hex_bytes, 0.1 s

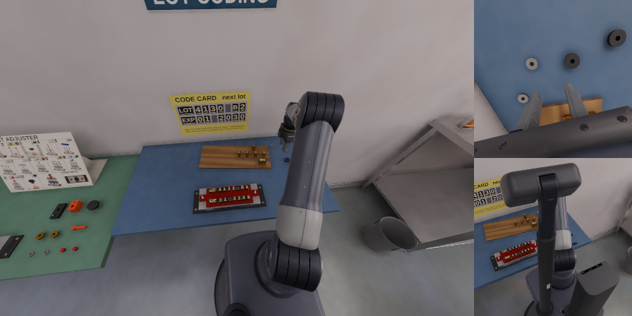R 256 634 611, -1 100 -1, 11 -1 -99, 38. Base. Head -6 50. Camera 713, 0 77 64, 100 0 0

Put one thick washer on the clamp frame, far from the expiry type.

89A79A83B800800800A73800800800800800
